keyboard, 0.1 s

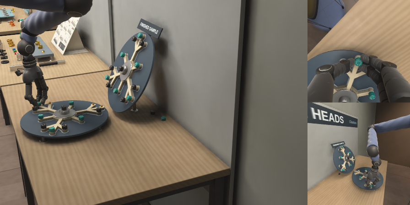R -556 752 1830, 7 100 3, 36 -6 93, 12, tips 0 -22 176, 15 14 177, -15 12 177. Base. Camera 822, -1 39 92, 100 2 0

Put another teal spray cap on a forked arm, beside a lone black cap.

> d1 z6 thumb 0 -2 0 index 0 2 0 middle 0 2 0
